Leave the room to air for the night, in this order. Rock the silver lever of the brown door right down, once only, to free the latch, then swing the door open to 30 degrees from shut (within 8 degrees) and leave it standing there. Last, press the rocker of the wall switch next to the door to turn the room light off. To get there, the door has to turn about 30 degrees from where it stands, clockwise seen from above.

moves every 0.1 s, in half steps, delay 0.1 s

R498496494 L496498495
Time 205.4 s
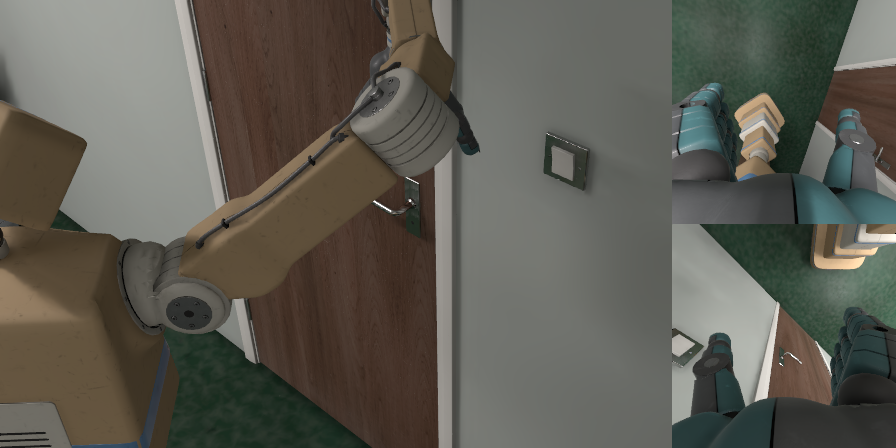C538 R512705561499600500400499503156t500404681i543593684m514593684r486593684l457593684e506641479 L292695546491596526552482584157t500597680i543407683m514407683r486407683l457407683e238649475

R498498494
R499500496502500499500
R497506503504502501500
R496510508505502502500
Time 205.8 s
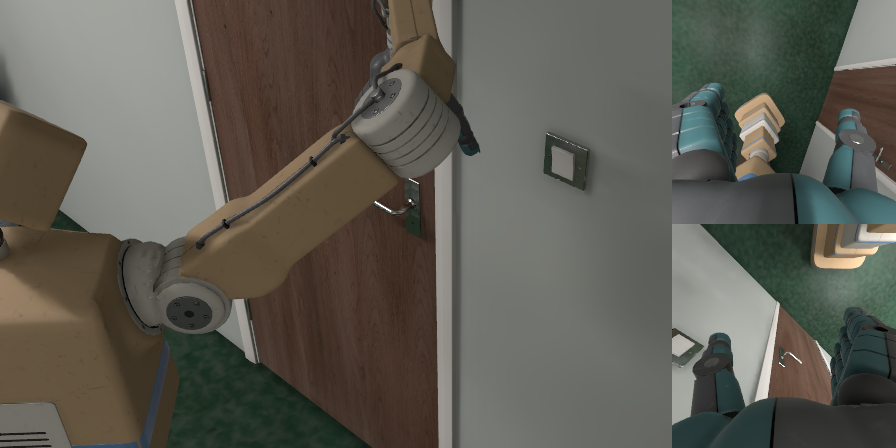C538 R512706562499600501400499503156t500404681i543593684m514593684r486593684l457593684e507642479 L292695546491596526552482584157t500597680i543407683m514407683r486407683l457407683e239648474

R495518510506502504500
R494522517510504505500
R493528522513506506500
R492530524514506508500
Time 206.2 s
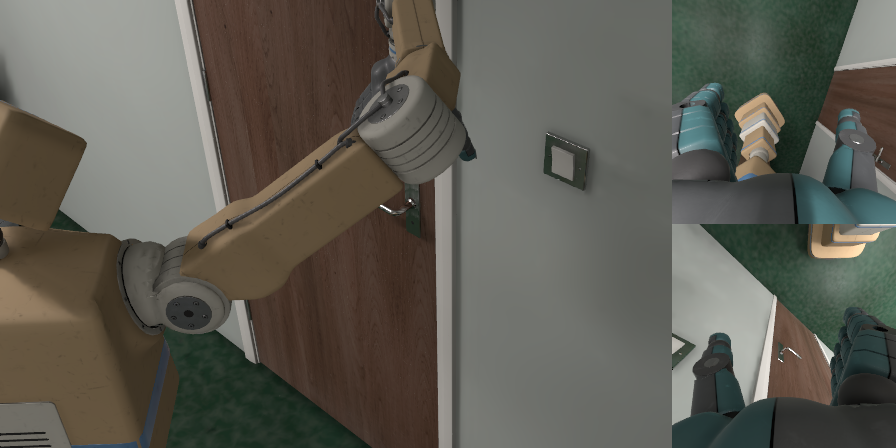C538 R511711567495600508400495506156t500404681i543593684m514593684r486593684l457593684e509646479 L292695546491596526552482584157t500597680i543407683m514407683r486407683l457407683e239648474

R489534529515506512500
R486538533517508513500
R481540537519510512500 L494500496
R477540542523510515500
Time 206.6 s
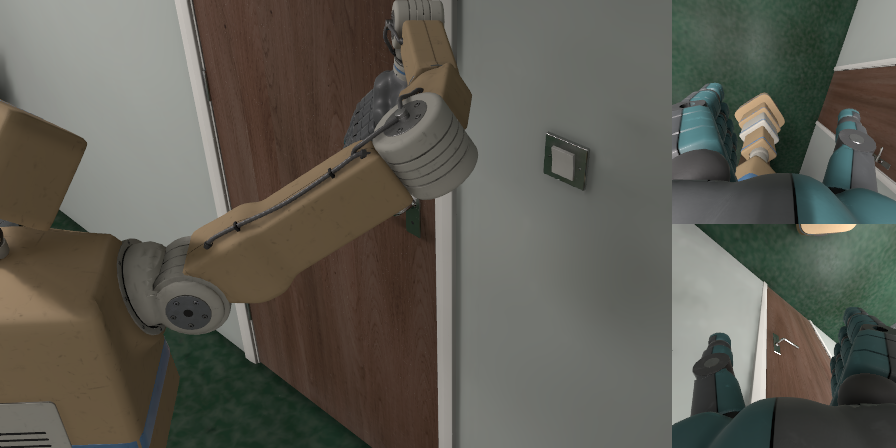C538 R509720575487597520402485511156t500404681i543593684m514593684r486593684l457593684e513653479 L293695546491596526552482584157t500597680i543407683m514407683r486407683l457407683e238649474

R474540546525510516500
R470542547526512520500e531570497
R465538549527514522500e529572498
R459534551529516526500
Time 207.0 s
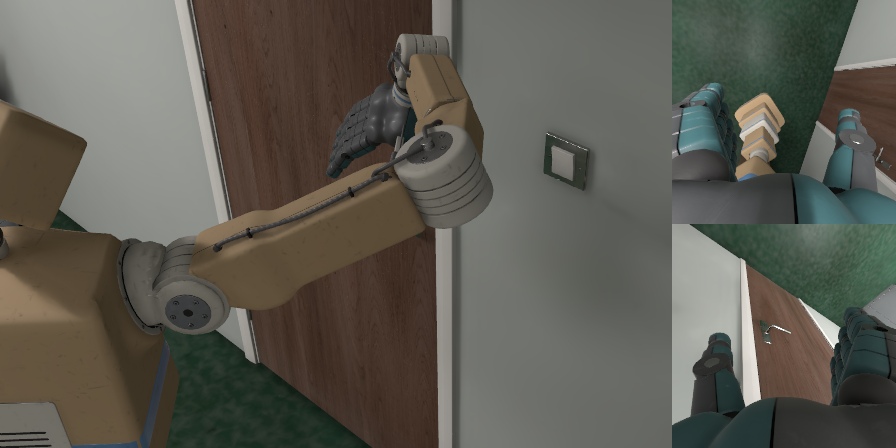C538 R502730587476589539407468517156t500404681i543593684m514593684r486593684l457593684e519666479 L293695546491596526552482584157t500597680i543407683m514407683r486407683l457407683e238649474

R453528553530516530500
R449522553531518531500
R447514553532518535500
R446506550533520539500
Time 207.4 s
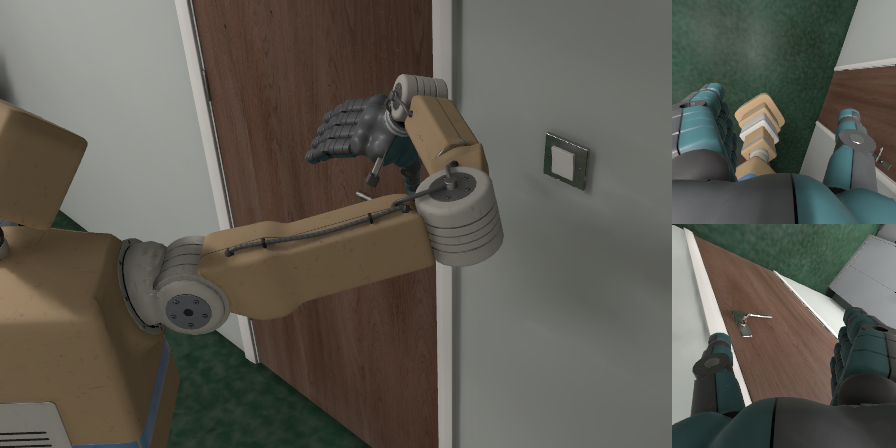C538 R492736601464571560420443519156t500404681i543593684m514593684r486593684l457593684e523682478 L292695546491596526552482584157t500597680i543407683m514407683r486407683l457407683e238649475

R444496546533520543500
R445484543533520545500
R446474539535522549500
R450462531534522553500
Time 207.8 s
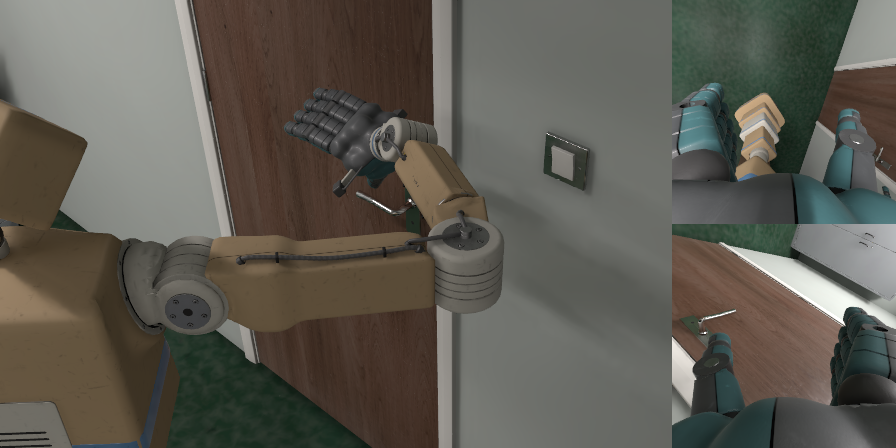C538 R480733612457540581447416513156t500404681i543593684m514593684r486593684l457593684e524702477 L293695546491596526552482584157t500597680i543407683m514407683r486407683l457407683e238649474

R457452522536522557500
R467444514536522559500
R478436504538520563500
R488430491538520565500
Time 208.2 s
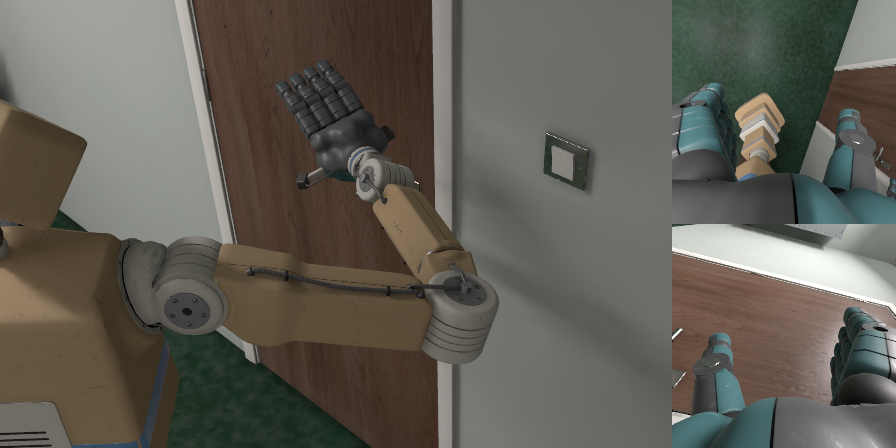C538 R474721616463498593491401494156t500404681i543593684m514593684r486593684l457593684e519724474 L292695546491596526552482584157t500597680i543407683m514407683r486407683l457407683e238649474

R501428478539520567500
R513426465542520570500
R527426452544520569500
R543428442547526564500
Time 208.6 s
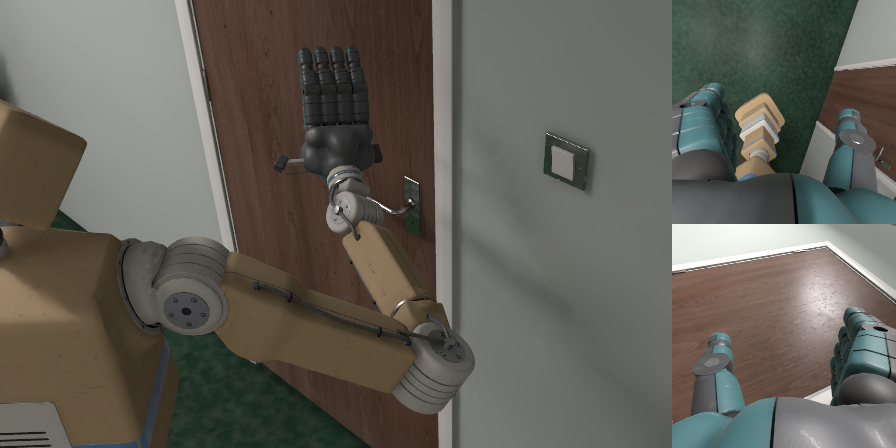C538 R478705609490457590536415463156t500404681i543593684m514593684r486593684l457593684e509745472 L292695546491596526552482584157t500597680i543407683m514407683r486407683l457407683e238649474

R558430436548540549500
R563438445539554524500
R556454461522558507500
R549468476508558497500
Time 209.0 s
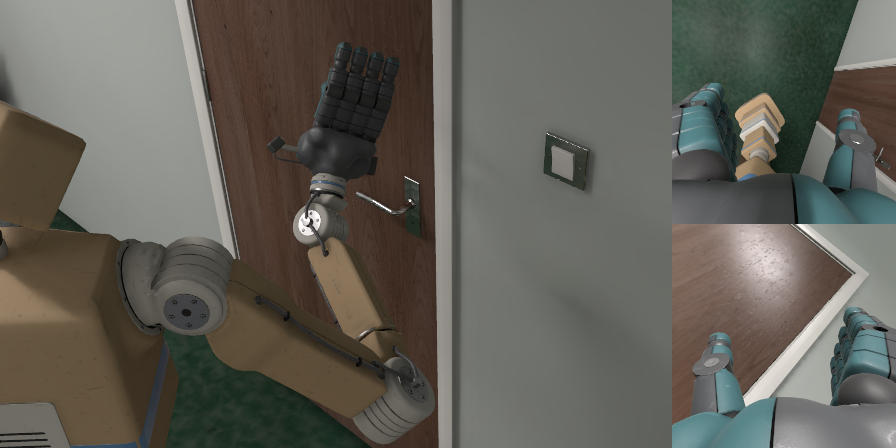C538 R491693598531437571533437430156t500404681i543593684m514593684r486593684l457593684e495760477 L292695546491596526552482584157t500597680i543407683m514407683r486407683l457407683e238649474

R543476482498556494500
R537484484490552497500
R533492486485550499500
R529498487481548501500
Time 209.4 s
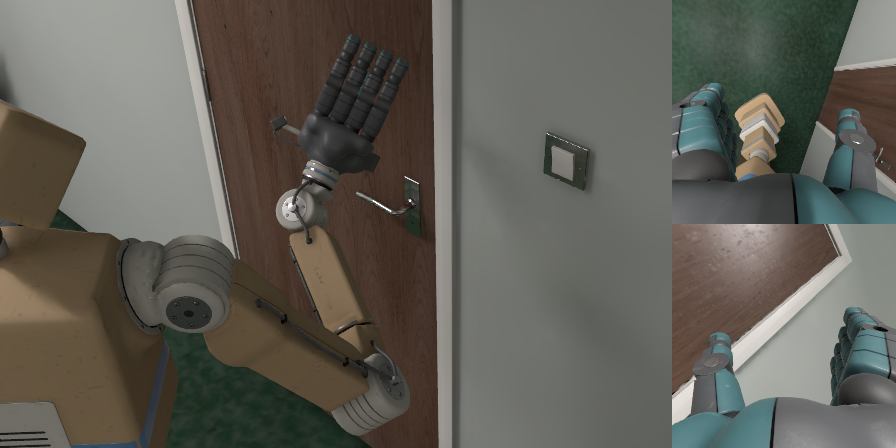C538 R500690595555440558502431428156t500404681i543593684m514593684r486593684l457593684e487766486 L292695546491596526552482584157t500597680i543407683m514407683r486407683l457407683e238649474

R524502491477544502500
R521508492474540503500
R519512493472538504500
R515516495468534505500
